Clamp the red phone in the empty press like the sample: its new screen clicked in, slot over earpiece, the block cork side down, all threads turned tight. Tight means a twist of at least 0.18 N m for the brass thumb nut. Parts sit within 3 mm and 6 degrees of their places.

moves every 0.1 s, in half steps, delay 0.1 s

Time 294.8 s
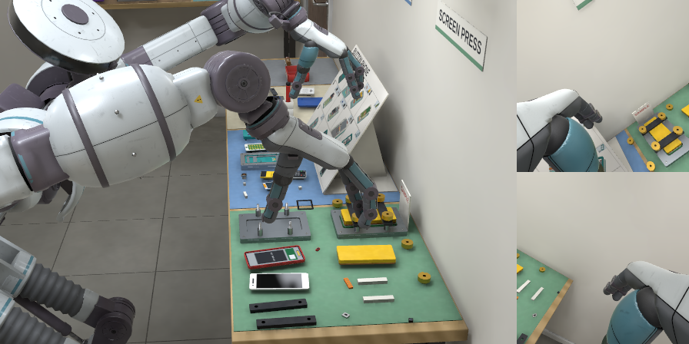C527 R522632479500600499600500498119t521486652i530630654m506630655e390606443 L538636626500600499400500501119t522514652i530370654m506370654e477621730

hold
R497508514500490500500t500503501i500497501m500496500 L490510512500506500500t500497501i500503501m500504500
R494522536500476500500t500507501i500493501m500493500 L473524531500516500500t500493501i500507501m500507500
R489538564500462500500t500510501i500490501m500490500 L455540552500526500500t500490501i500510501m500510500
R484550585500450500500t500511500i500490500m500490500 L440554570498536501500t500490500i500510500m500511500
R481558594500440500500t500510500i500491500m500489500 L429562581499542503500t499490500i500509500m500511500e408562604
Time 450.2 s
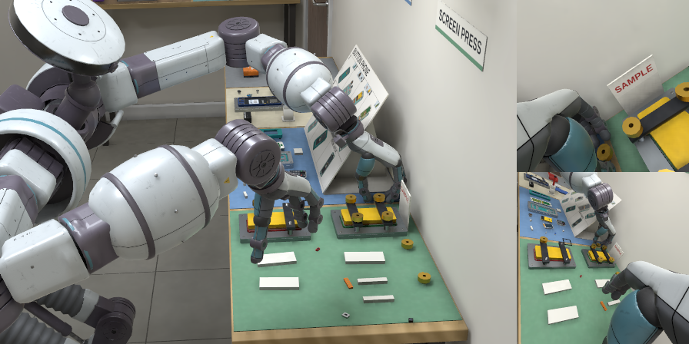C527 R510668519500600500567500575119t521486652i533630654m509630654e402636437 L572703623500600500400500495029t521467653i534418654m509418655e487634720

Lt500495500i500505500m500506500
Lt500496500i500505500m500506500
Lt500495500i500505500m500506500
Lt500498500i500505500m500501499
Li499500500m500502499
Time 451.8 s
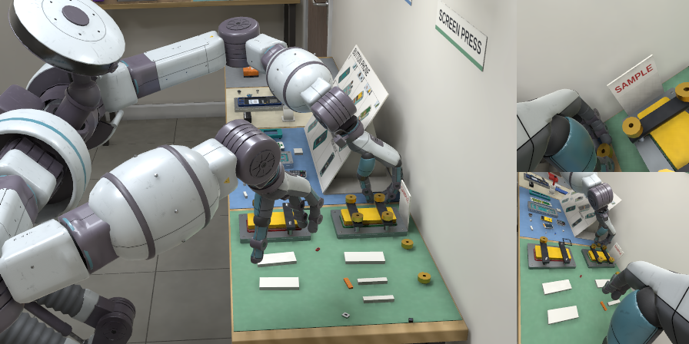C527 R510668519500600500567500575119t521486652i533630654m509630654e402636437 L572703623500600500400500495017t522462653i533424654m509426655e487634720

L500452500
L500426500e493464498
L492416496500496500500e494454494
L465420479500486500500e497454486
L435440462500476500500e502456476
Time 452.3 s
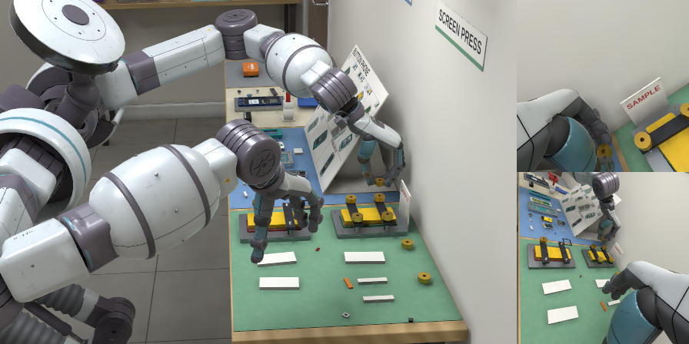C527 R510668519499600500567500575119t521486652i533630654m509630654e402636437 L571686622500600500400500492017t522462653i533424654m509426655e485625719

L413462448500470500500e508456463
L401480442501464502500e516464450
L398488441503462501500e521468439
L395492440503462501500e522466431
L395494438501462502500e523468422
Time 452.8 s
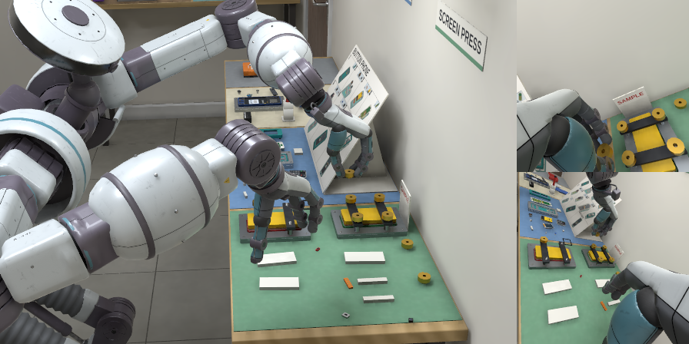C527 R510668519499600500567500575119t521486652i533630654m509630654e402636437 L546679608501600499407501463017t522462653i533424654m509426655e489615707

L395500438501462502500e525478417
L395506440503462503500e521468410
L398510441503464503500e510448403
L403510444501464502500e505452402
L408510446501466502500e496446401
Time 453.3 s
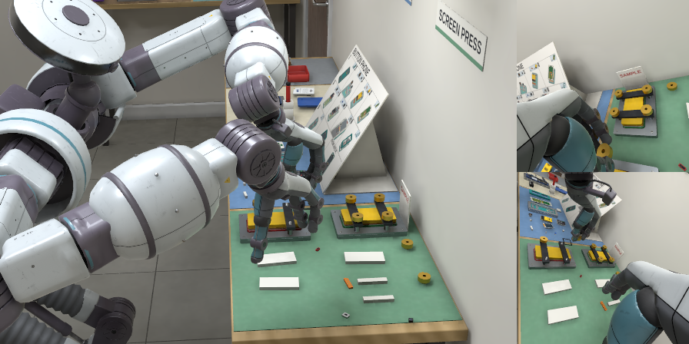C527 R510668519499600500567501575119t521486652i533630654m509630654e402636437 L518679592501600499426500433017t522462653i533424654m509426655e492605683

L417512453501470502500e495458410
L428516460501474502500e501482425
L449530472501482502500e507504442
L470542483501488502500
L485544493
